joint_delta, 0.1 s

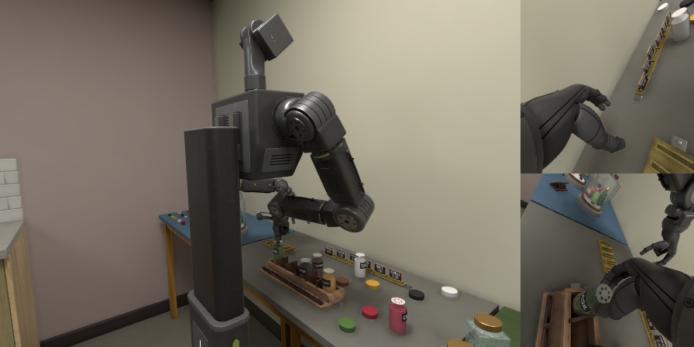R joints 33 6 -100 103 1 -68 55, 241 160 938, 1 -1 -100, 62 79 0, 30, tips 13 15 105, 21 59 105, 5 58 105, -8 34 52, -15 28 52. L joints 5 48 -25 101 -130 47 172, 464 270 956, 0 0 -100, -86 51 0, 59, tips 13 -4 104, 20 -75 105, 5 -75 105, -8 -34 55, -18 -32 50. Torso joints 938. Base. Camera -426 -726 1341, 55 83 -11, 83 -56 -3

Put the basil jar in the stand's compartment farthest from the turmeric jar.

R495499498485494513502485t502524493i498488497m500487496r500500500l501501500 L500500500500500500500501t500500500i500500500m500499500r500500500l500500500 B500500500
